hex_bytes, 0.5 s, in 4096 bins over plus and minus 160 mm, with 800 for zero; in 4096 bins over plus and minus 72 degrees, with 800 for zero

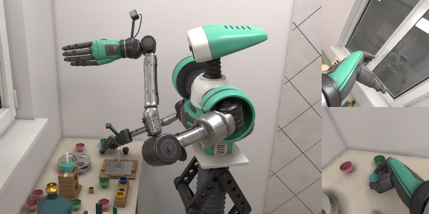R -285 1085 2007, -66 75 2, 3 -1 100, 17, tips 15 24 124, 16 68 125, 6 44 67, -10 41 59, -21 40 53. L -250 343 1303, -83 23 51, 54 11 83, 96, tips 15 12 123, 21 -106 124, 4 -106 125, -13 -107 122, -28 -104 102. Base. Camera 1108, 1 38 92, 100 -3 0

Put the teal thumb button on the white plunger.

A4672F597800800800FAE8008008008008008008008007E28018077F37FD8097F2800800800800800800000800800800800800800800800800800800800800800800800800800
